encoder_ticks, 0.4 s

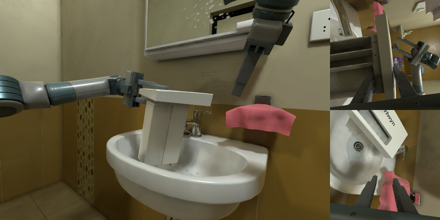R joints 94 28 -85 108 -115 68 -14, 691 10 337, 53 36 -76, 81 5 59, 42. L joints 45 48 -34 82 136 -77 16, 632 223 299, -1 -99 -15, 0 -15 99, 45. Torso joints 661. Camera 235 -76 299, 81 58 -9, 59 -81 4
3113,2366,1081,3282,735,2823,1887,42,2563,2591,1659,2984,3594,1176,2226,45,661

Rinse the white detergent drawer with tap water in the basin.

3112,2366,1081,3282,735,2823,1887,42,2593,2637,1582,3155,3385,1305,2341,36,661
